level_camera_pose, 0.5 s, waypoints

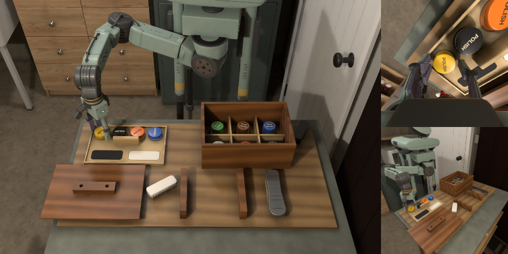R -326 1053 995, 0 100 0, 69 0 -72, 62. Base. Camera 1097, -1 72 69, 100 1 0
R419763499500600500569500428062 B500500500

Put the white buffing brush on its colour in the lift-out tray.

R423753494500600500568500427056
